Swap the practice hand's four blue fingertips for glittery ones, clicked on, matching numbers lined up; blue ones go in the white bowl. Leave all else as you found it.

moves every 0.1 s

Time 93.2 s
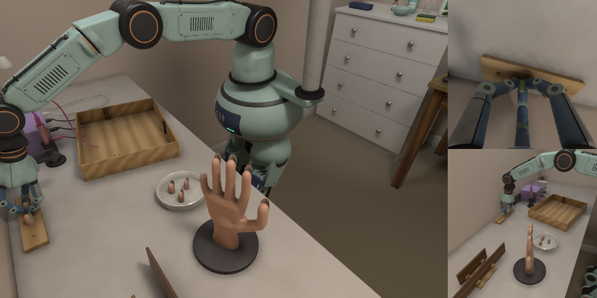C536 R375634374484598489536495407008t500486646i510507646m492505645e449540430

R501484500i477484482m521487484
R503474501t500521488
R507467502500499501500
R520465500498498502500
R533466497496497503500
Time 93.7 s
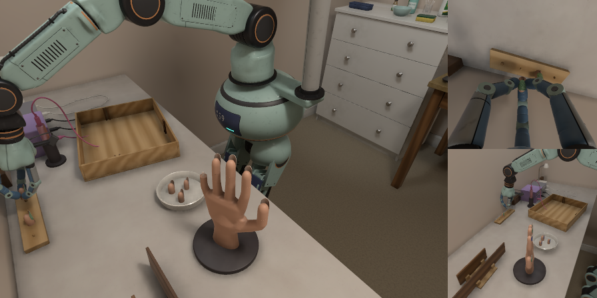C536 R379621374483598487538494407007t500486646i510507646m493505645e453524431

R543467495495496504500t500522487i476482481m522486483
R547470495495495504500t500525485i473481477m524484480
R547472494496495503500t500524486i474481479m523485481
R547473494498495502500t500521488i477483482m520487485
R548473493499495501500i478483482m519487485
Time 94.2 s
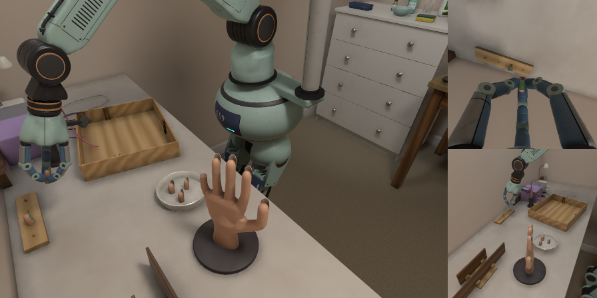C536 R403604371477595478546490412007t500486646i510507646m493504645e469496435

R548474493499495499500t500522487i476482481m521486484
R548475494499494499500t500525485i474480477m524484480
R548475493499494499500t500527483i471479474m526483477
R548475493500495498500t500528481i470478472m528482475
R548475493501495498500
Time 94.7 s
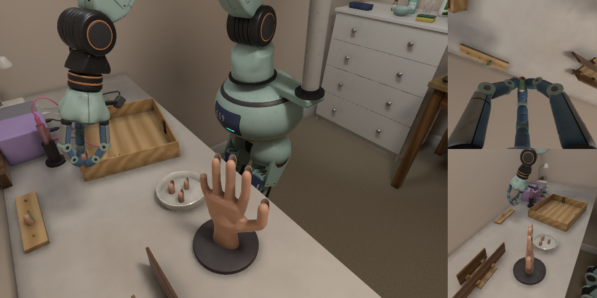C536 R429590367479594474554489417007t500486646i510507646m493504645e485482440

R548475493501495498500m527482476
R549476493501495498500
R549477492501495498500
R549477492501495498500
R549478492502494498500
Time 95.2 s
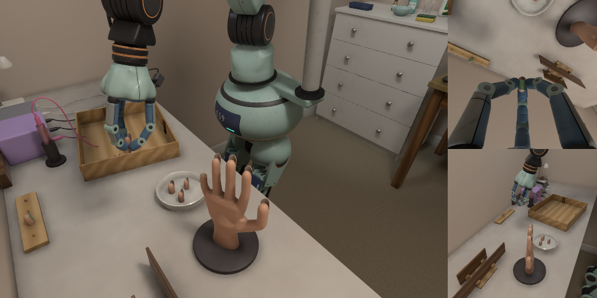C536 R456577363484595473561488422007t500486646i510507646m493504645e498473446

R550479493503494498500
R550482492505495497500
R550486491507495498500i470477471m526482476
R548491491507495498500
R543497492507496498500
